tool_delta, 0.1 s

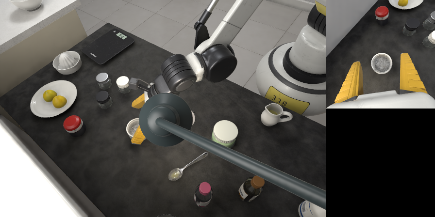R -146 598 356, -58 82 -4, -7 0 100, 111. Camera 666, -7 82 57, 100 9 0

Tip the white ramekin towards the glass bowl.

R500500500
